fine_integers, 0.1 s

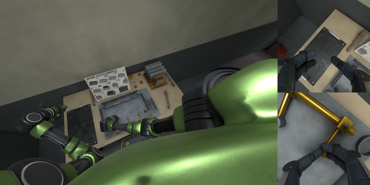R 344 112 47, 0 2 -100, -63 78 2, 4, tips 0 -12 144, 12 7 144, -12 12 146. L 481 414 356, 32 30 -90, 57 -82 -7, 30, tips 0 24 146, 12 -23 147, -12 -23 147. Base. Camera 93 -24 1003, 44 -19 -88, -39 -92 0
34356,11218,4704,-10466,29588,339,372,0,-1159,14417,1152,671,14439,-1152,1174,14603,48088,41424,35626,-27564,-8489,-6016,2994,0,2379,14554,1151,-2325,14671,-1152,-2326,14671,0,0,0

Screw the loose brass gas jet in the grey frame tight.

34263,11496,4743,-1480,31355,1721,0,0,-259,14017,1152,471,14339,-1152,374,14303,48107,41426,35615,-27565,-8488,-6025,3002,0,2393,14516,1151,-2334,14618,-1152,-2334,14618,-4,1,3
